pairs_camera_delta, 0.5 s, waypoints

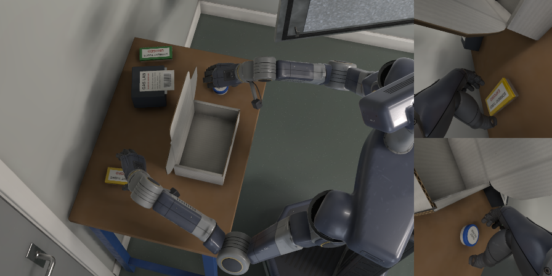R 54 -186 1811, -3 -4 100, -100 10 -2, 76, tips 15 1 124, 21 92 125, 4 92 125, -12 93 122, -28 94 108. L -246 110 1670, -51 31 80, -7 91 -40, 73, tips 15 -3 124, 21 -91 125, 4 -91 125, -12 -91 121, -28 -93 108. Base. Camera 2525, -3 -41 -91

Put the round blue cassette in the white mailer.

R: position x=-10 y=+2 z=-1 rotation rx=-1.1 ry=-0.3 rz=-1.5 grip=-1 thumb thumb_x=+0 thumb_y=+1 thumb_z=+0 index index_x=+0 index_y=+1 index_z=-1 middle middle_x=+0 middle_y=+0 middle_z=+0 ring ring_x=+0 ring_y=+0 ring_z=+0 little little_x=+0 little_y=+0 little_z=+0 | L: position x=-12 y=+0 z=+16 rotation rx=-0.2 ry=+0.1 rz=+2.7 grip=-1 thumb thumb_x=+0 thumb_y=+0 thumb_z=+0 index index_x=+0 index_y=+0 index_z=+0 middle middle_x=+0 middle_y=+0 middle_z=+0 ring ring_x=+0 ring_y=-1 ring_z=+0 little little_x=+0 little_y=+0 little_z=+0 | base forward=+0 left=+0 turn_left=+0.0
